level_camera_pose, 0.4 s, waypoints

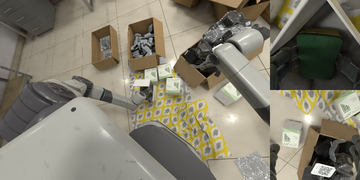R 242 656 254, 0 100 -1, -80 0 60, 126, tips 0 -75 146, 12 74 147, -12 74 147. L -206 940 251, 4 92 39, -78 27 -56, 53, tips 0 40 146, 12 -31 147, -12 -30 146. Camera 1086, -31 91 28, 95 32 0
R560664313500600499420500560126t500500500i500500500m500500500 L448735313504592539422527444053t500500500i500500500m500500500

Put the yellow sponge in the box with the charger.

L448735313504592539422527444078t500510500i500483500m500482500
